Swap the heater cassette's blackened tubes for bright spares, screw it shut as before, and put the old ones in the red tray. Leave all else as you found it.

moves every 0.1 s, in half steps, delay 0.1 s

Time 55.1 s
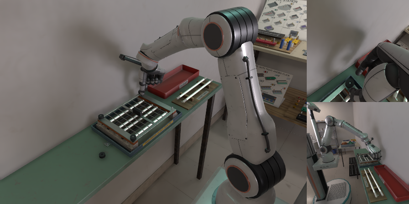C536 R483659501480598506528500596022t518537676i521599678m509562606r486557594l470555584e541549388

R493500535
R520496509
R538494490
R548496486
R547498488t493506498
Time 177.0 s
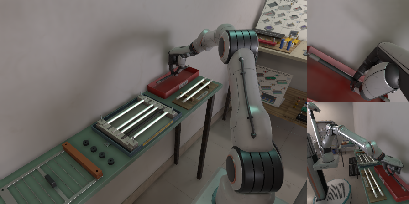C536 R525662549487599511432483571000t522554676i523580678m509564589r485561579l469560572e562573424

hold
R498498496500496500500
R494502494501494498500
R494514494501492498500
R496526495502494501500
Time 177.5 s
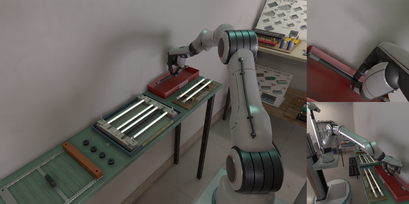C536 R524662549488599511429483569000t522554676i523580678m509564589r485561579l469560572e562574424

R499536497
R500538496500498500500
R500532496
R500524496t501515495i502486495
R499510497t501505499i501495499
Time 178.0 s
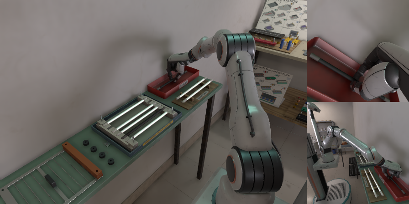C536 R524672549487599511428483567000t522554676i523581678m509564589r485561579l469560572e562577427

R499508497t500499500i500501500
Rt500498500
Rt500497500i500501499
Rt500496500i500501499
Rt500495501
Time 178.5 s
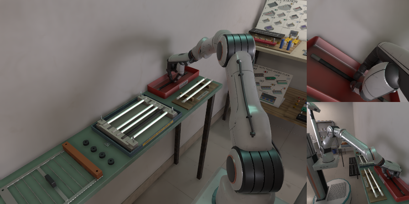C536 R524672549487599511428483567000t523554675i523582678m509564589r485561579l469560572e562578427

Rt500494501
Rt500493501
Rt500493502r501500500l499500500
Rt500492502
hold
Rt500492502
R502504497t500491503
R502492497r499500500l501500500
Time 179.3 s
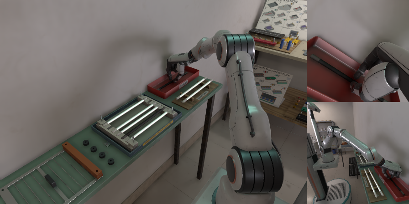C536 R524672549487598511428483567001t523552675i523584678m509564589r486561579l468560572e562578427

R500476496t500491503
R500452496
R505434491t499502499m500498504r500500504l500500503
R527448470498502496500t499504499i499501500m500499505r500498505l501497507
R552474447494502494500t499503499i499502500m500498511r500497510l502495507
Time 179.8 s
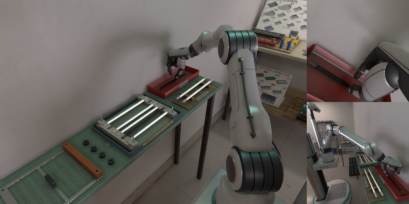C536 R525662547487599511428483567007t522545677i523584678m509563591r486560581l468559573e562574424

R568492431491502492500m500501507l501498505
R575496423490502489500m500500504r500500505
R572498424492502490500m500500503r500500503l501500502
R563498432491500492500m499500503r500500503l501499504
R544502452492500493500
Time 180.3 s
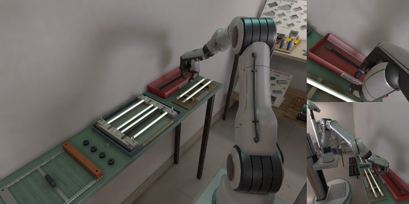C536 R544660529495600506429492570006t522547677i522586678m509562600r486558591l469556581e567561412

R527504470493500496500m500500503r500500502
R511504485m500500503l501500502
Rm500500503
R499498497
Ri501500500m499500501
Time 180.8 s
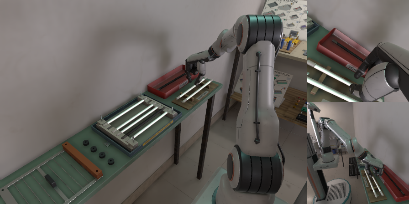C536 R549661524497600502429496570006t522547677i522586678m509562605r486558593l470555585e569559408

R499500497
R498508496
R496516495
R496526495501498498500
R495530497
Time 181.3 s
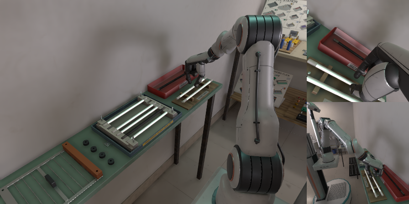C536 R548664523497600502428497570006t522547677i523586678m508562605r486558593l470555585e569559409

R497526498
R499520497
R500512496
hold
hold
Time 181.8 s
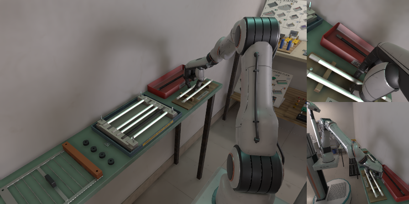C536 R548670523498600502428497569006t522547677i523586678m508562605r486558593l470555585e569561411

Rt500503500i500498500
Rt500505500i500496500
hold
Rt500505500i500496500
Rt500505500i500496500m501500500
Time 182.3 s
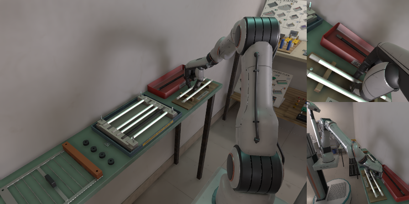C536 R548670523498600502428497569000t522551677i523583678m508562605r486558593l470555585e569561411

Rt499500500i500498500
Rt500505498i500495498m501500499r500500499l500500499
Rt501510496i501490496m500499495r500500496l500500496
Rt502516495i502486495l501500496
Rm500500495r500500496l501501496
Rm500500495r500500496l501501496
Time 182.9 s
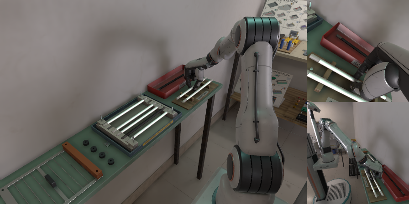C536 R548670523498600502428497569000t522553676i523580678m509562601r486557590l470555582e569561411

Rr500500496
Rt501514495m500500496r500501496l501501497
R499494497m500500496r500501496l500501497
R499484497
R499470497m500500496r499501496l500501497
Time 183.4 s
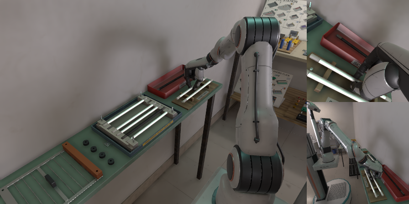C536 R548670523498600502428497569000t521554676i523581678m509562595r486558585l470557576e569561411

R496450495m500500496l500501497
R489434491
R474436480m500501497r500502498l500501498
R458448469
R439468455
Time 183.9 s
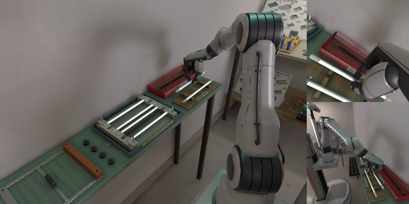C536 R545657521498600503428496569000t521554676i523581678m509563590r486559581l469558573e567556405

R423482446
R414494438
R409496433
R409496433
R409496433
